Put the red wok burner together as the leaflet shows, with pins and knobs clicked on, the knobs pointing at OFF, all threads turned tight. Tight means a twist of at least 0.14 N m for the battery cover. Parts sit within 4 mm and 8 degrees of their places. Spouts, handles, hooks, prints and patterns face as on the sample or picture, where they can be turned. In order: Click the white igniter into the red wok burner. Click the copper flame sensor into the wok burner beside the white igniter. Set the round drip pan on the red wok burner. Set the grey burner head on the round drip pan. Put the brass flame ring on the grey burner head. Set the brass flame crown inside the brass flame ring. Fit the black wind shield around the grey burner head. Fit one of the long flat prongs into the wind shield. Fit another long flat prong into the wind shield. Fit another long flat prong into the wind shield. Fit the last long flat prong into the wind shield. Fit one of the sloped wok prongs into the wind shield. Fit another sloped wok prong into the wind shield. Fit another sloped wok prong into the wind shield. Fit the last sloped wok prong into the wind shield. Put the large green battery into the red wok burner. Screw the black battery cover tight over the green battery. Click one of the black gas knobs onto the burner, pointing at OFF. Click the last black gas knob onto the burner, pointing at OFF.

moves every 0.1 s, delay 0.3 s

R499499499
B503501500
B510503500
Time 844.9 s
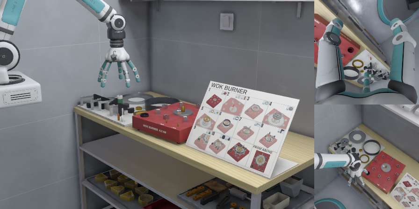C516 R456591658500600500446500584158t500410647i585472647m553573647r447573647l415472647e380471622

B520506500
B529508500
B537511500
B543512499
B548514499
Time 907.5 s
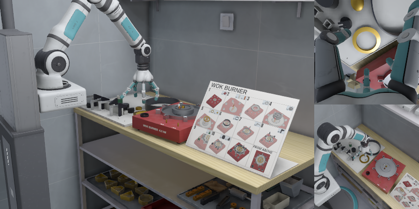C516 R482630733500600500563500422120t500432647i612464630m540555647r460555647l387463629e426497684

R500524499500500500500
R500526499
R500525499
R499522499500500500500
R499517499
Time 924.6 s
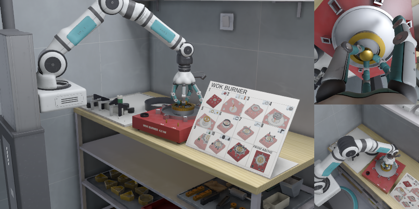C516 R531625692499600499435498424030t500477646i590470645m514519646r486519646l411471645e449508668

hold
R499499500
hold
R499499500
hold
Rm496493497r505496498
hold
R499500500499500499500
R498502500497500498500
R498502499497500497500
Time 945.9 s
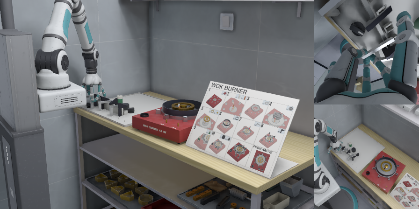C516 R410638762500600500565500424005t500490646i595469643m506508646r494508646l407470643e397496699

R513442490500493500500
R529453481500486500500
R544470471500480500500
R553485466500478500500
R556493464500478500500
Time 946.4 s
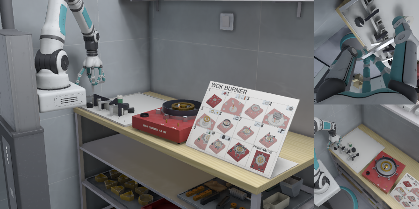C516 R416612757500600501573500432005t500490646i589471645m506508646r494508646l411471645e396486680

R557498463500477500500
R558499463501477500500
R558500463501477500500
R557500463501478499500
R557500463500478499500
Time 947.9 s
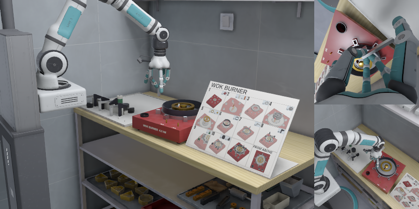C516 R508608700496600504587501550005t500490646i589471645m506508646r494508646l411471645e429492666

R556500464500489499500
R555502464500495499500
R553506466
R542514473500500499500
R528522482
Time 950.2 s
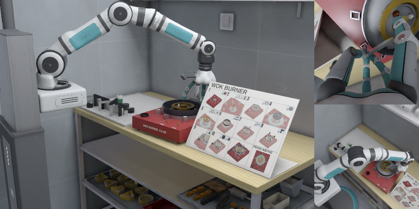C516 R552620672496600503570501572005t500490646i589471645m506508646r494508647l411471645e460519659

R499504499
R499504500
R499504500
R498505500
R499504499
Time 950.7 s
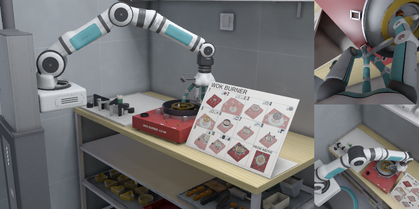C516 R552623672497600501570502572005t500490646i589471645m506508646r494508647l411471645e461520659

R499504499
R499504500
R499504500
R499502500
hold
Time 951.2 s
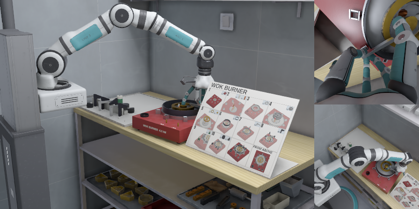C516 R552626672497600501570502572005t500490646i589471645m506508646r494508647l411471645e461521660

hold
Rt500513493m494489493r506489493
Rt500504498m498497498r502497498
Rt500499500m500501500r500501500
Rm500501500
Rt500500499m500500499r499500499
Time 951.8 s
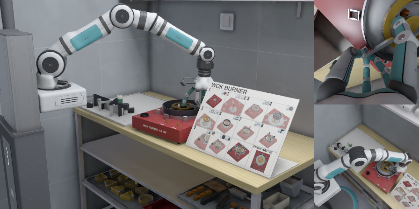C516 R552627672497600501570502572005t500489646i589471645m506508646r494508647l411471645e462522660

Rt500500499m500500499r499500499
Rt500497499i502499499m502503499r498502499l498500499
Rt500492500i510497495m504506500r495507500l490497495
Rt500490500i516495491m505506500r495508500l484495491
Rt500495501r496506501l485495490
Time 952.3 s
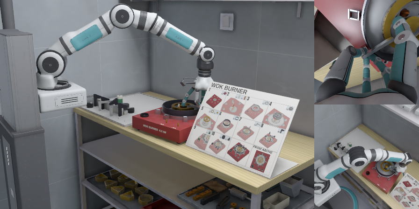C516 R552627673497600501570502572009t500487646i589471645m507510646r492510647l411471645e462522660

Ri512496491m502503501r499502501l488496491
Ri509497492m502502501l491497492
Ri507497494m502502501l493498494
Ri505498496m502502501l495498496
hold
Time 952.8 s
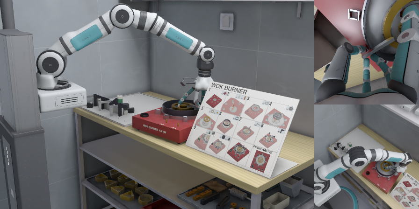C516 R552627672497600501570502572025t500479647i608465633m511516646r488517647l392465633e462522660

hold
R499497500m502501501
R499490500
R496481501m502501501
R486475507500503500500m500499500
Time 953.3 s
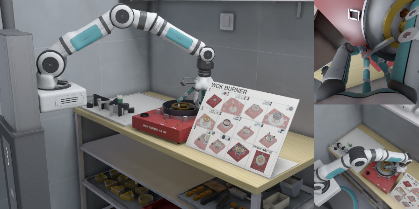C516 R552627672497600501570502572025t500479647i613463629m512517646r488516647l387463629e462522660

R473475516500508499500
R459482525500514499500
R449490532500519499500m499500500
R445496535500522500500
R444498535500522500500
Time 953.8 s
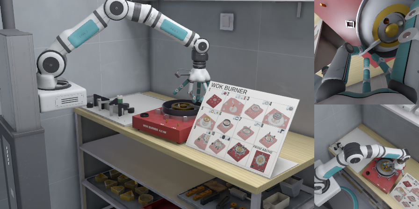C516 R541616679498600501577501563025t500479647i613463629m513517647r488516647l387463629e452509662

R443499534500522500500
R443499534500522500500
R444499535500523500500
R444500535501523499500
R444500534501522499500
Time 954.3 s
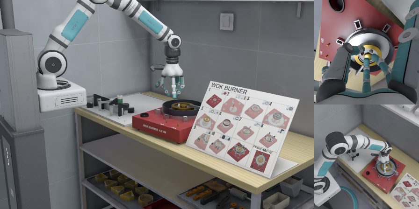C516 R511616698500600501596500527025t500479647i613463629m512517647r488516647l387463629e433495667

R444499534501522500500
R444499534501522500500
R444499534502522500500
R444499534502523500500
R445499534502523500500
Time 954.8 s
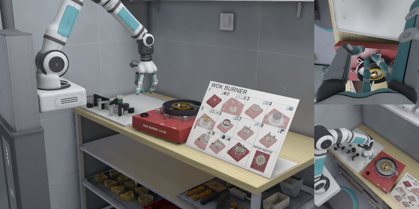C516 R481616717503600501599497485025t500479647i613463629m512517647r488516647l387463629e416488671

R445499534502522500500
R444499534502522500500
R444499535502522500500
R445501535502522500500
R446506534502522500500
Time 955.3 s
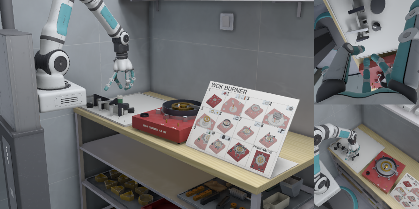C516 R451616736505600502584497446025t500479647i613463629m512517647r488516647l387463629e404485673

R450512531502521500500
R461521524502518501500
R474527517502514501500
R487525509501508500500
R495518503
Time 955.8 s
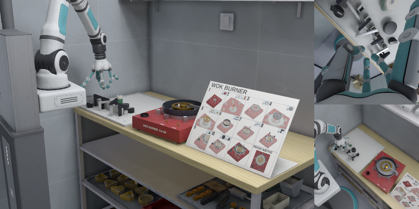C516 R424621753507600502558497419025t500479647i613463629m512517647r488516647l387463629e398487683

R499509500
R500503499501500501500
hold
hold
hold
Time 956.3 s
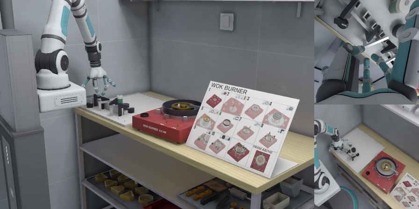C516 R420630756507600502552498415025t500479647i613463629m512517647r488516647l387463629e398491690

hold
R501499498
hold
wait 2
R500505499
R500513499
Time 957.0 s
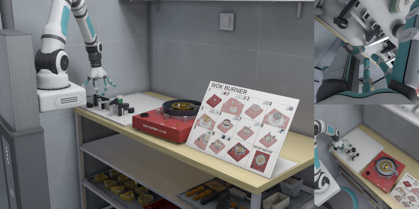C516 R421630756507600502552499415025t500479647i613463629m512517647r488516647l387463629e399491689

R500519499
R500522498
R500519498
R500514499
R500507499
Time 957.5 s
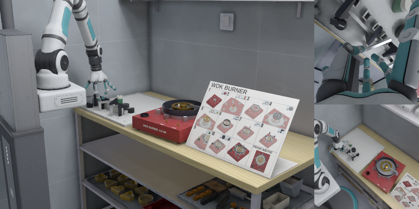C516 R421638756507600502552499415025t500479647i613463629m512517647r488516647l387463629e400494695

hold
hold
Rt500502500m499498500r502498500
Rt500505500m497495500r504495500
Rt500505500
Rt500505500m496495499r504494499
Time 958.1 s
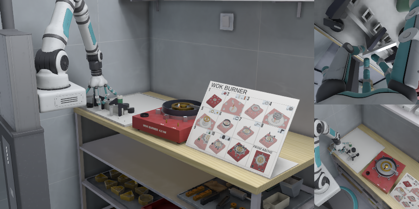C516 R421642756507600502552499415024t500480647i613463629m512517647r488516647l387463629e401496698

Rt500505500m496495499r504494499
Rt500505500m497495500
Rt500505500m498497500r503495500
Rt500500499m500500499r504495501
Rt500505497m497495497r503496497
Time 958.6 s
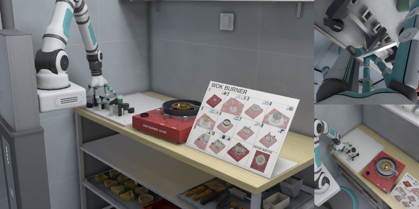C516 R421642756507600502552499415009t500487647i613463629m508511647r493509647l387463629e401496698

Rt500513492i497501503m492490493r507491492l503501503
Rt500520488i494502505m489485490r510487487l506502505
Rt500520487i493502506m489486489r511486487l507503506
Ri494502505r511485488l506502505
Rt500518488i494502505m491486489r511485488l506502505
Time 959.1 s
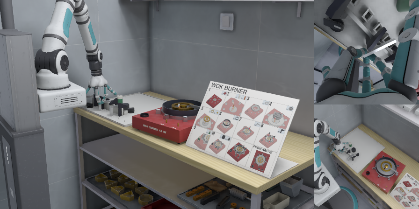C516 R421642756507600502552499415005t500489646i610464631m506509646r494508647l389464631e401496698

Ri494502505l506502505
Ri494502504l506502504
hold
R500498498
R500490499i496501502m491486490l505501503
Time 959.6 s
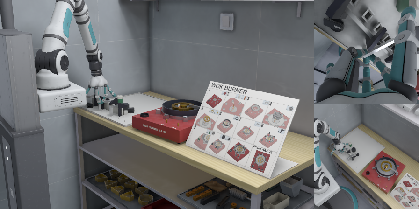C516 R421642756507600502552499415005t500489646i601467639m506509646r494508647l399467639e401496698

R500479499i495502503l506502503
R499466499
R500455497i495502503l504501502
R504445495l504501502
R510442489500499500500
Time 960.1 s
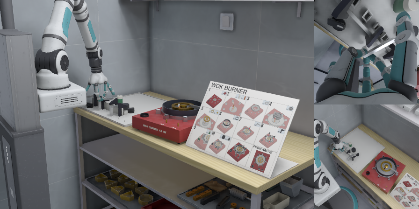C516 R421634756507600503552499415005t500489646i595469643m506509646r494508647l406470643e399492692

R524453476500497500500
R538469463500496499500
R546484456500496499500
R548493453500496499500
R548498452500496499500i499500500m491485490r510484488
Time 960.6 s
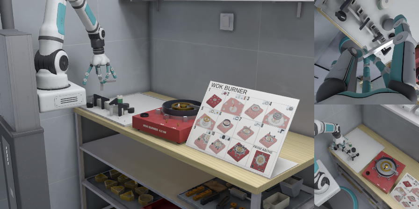C516 R431609746507600504555499417005t500489646i592470644m506509646r494508647l410471645e396483670

R549499452501495499500
R549500452501495499500
R549500452500496499500i498501501
R549500452500496498500
R549500452500496498500
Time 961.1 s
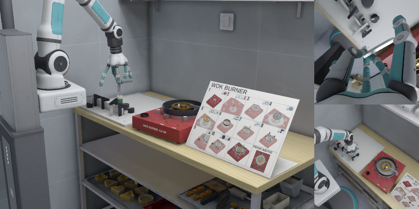C516 R456607721507600506562501421005t500489646i591470645m506509646r494507647l410471645e397482660

R549500452500495498500
R550500452500495499500
R550500452500496499500
R549501452500496498500
R548503453500496498500
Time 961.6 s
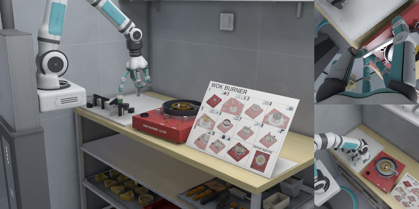C516 R482607696508599508568501427005t500489646i589471645m506509646r494507647l410471645e405482658

R546506455500496499500
R537515464500497499500
R525523475500498499500t499517489r510484487
R513524488
R504520496
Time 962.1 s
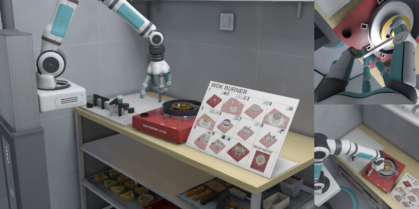C516 R507610673508599510573501432005t500489646i589471645m506509646r494507647l410471645e421487655

R499511499
hold
hold
hold
hold
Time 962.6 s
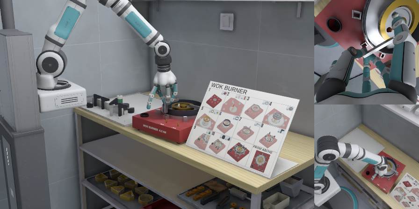C516 R510619670508599510574500433004t500489646i589471645m506509646r494507647l410471645e428490655

hold
R499499500
hold
R499499500
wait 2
R499500499500499499500
R499502499501497499500
R499503499501497499500
R500503499501497500500
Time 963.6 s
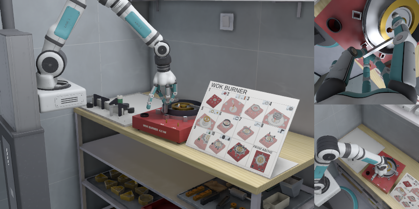C516 R510619670509599509574500433004t500489646i589471645m506509646r494507647l410471645e428490655

R500503499501497500500
R499503499
R499504499
R499505500
R499505500t499517489m491484489r510483487
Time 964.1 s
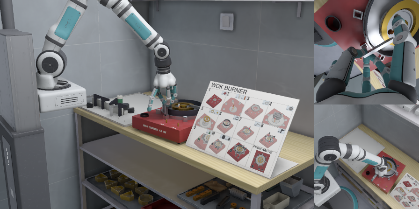C516 R510621670509599511578500437004t500489646i589471645m506509646r494507647l410471645e429491654

R499504499
R499504499
R499504499
R499505500
R500505500
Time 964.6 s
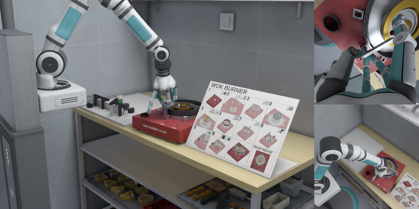C516 R510624670509599511578500437004t500489646i589471645m506508646r494507647l410471645e431492655

R500503500
Rt499517489m492485489
R499499499t499517489
Rt499517489
Rt499517489
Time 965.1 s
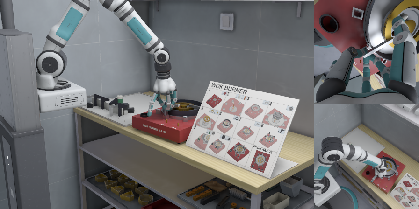C516 R510627670509599511578500437004t500489646i589471645m506508646r494507646l410471645e432493655

Rt499509495m496492495r505491494
Rt500501500m500500501r500500501
Rt500499500m500501500r500501500
Rm500501500r500501500
Rt500499499m500500499r500500499
Rm501500499r499501499
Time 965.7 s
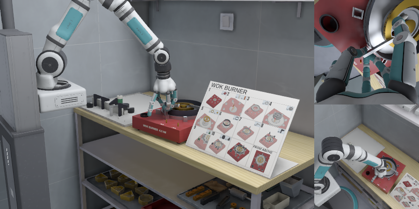C516 R510627670509599511578500437007t500488647i589471645m507509647r494508647l410471645e432493655

Rt500495499i502499499m503503499r497504499l499500499
Rt500495500i512496493r497505500l488496493
Ri515495491m502504500l487496492
Rt500499500i515495490l487496492
Rt500501500i512496491l488496491
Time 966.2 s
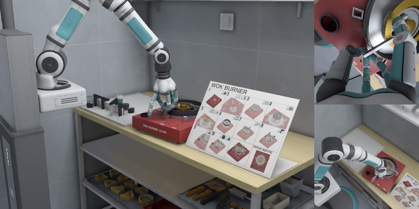C516 R510627670509599511578500437015t500483646i592470644m509512646r491511646l408470644e432493655

Ri510497492l491497493
Rl492497494
Ri504498496
R499495499i502499498l497499497
R499487499
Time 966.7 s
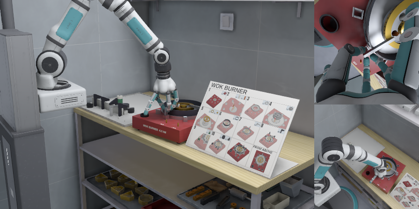C516 R510627670509599511578500437019t500483646i610464631m510514646r490514647l390464632e432493655

R495480503500496499500
R487476511499488499500
R479479518497479499500
R474487523496472498500
R471494525496469498500
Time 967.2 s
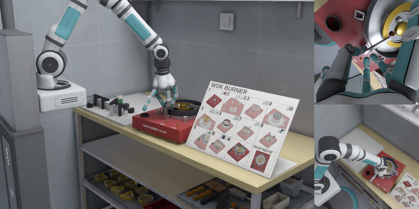C516 R508619672509599512582499443019t500483646i612463629m510514646r490514647l388463629e426490655

R470497525497468498500
R469498525497467498500
R469499525497467498500
R470499526497467499500
R471499526497467499500
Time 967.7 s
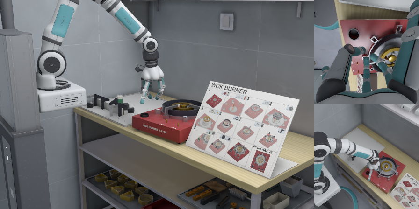C516 R493616686507599509600493497019t500483646i612463629m510514646r490514647l387463629e415485658

R471499525497467499500
R470499525497467499500
R470500525497468499500
R470500525498468499500
R470499525498467500500
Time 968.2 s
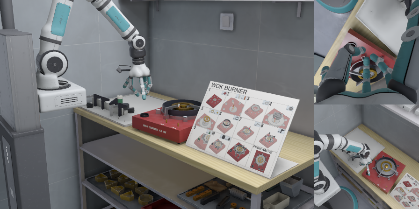C516 R476616700505600506582492557019t500483646i612463629m510514646r490514647l387463629e408484661

R471499525498467500500
R471500525498467500500
R470500525498467500500
R470501525498468500500
R471503525498468501500
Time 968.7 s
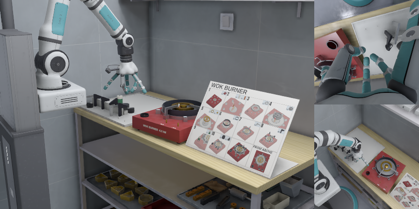C516 R460616714504600504534495594019t500483646i612463629m510514646r490514647l387463629e403483663

R472508524498467501500
R473513523499467501500
R477519519499468501500
R482526515499469501500
R489527510500476501500
